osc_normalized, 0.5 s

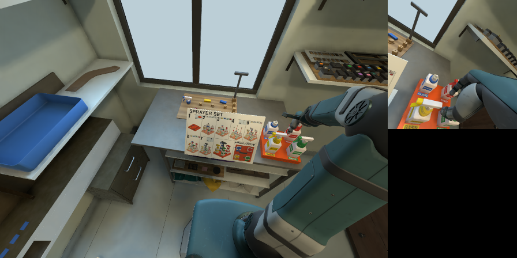R 544 -207 256, 0 0 -100, 91 -42 0, 19, tips 15 23 124, 15 71 125, 6 44 74. Base. Camera 14 187 825, 60 11 -79, 19 -98 0

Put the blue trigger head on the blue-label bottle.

[-0.006, -0.002, 0.007, 0.000, 0.000, 0.000, 0.59, 0.000, 0.000, 0.000, 0.000, 0.000, 0.000, 0.000, 0.000, 0.000, 0.433, 0.000, -0.001]
